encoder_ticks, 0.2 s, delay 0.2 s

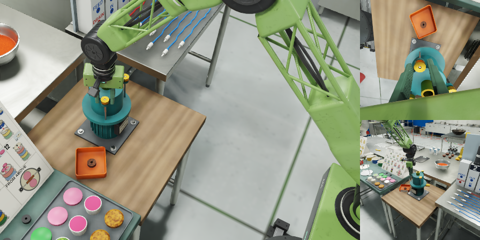R joints -4 42 98 0 39 66, 886 61 233, 0 0 -100, 88 47 0, 34. Torso joints 681. Base. Camera 417 723 1190, 19 -59 -78, -88 -45 12
2001,2530,3164,2050,2497,2799,34,681,0,0,2048

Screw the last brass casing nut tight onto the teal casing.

2001,2530,3164,2050,2498,2375,34,681,0,0,2048
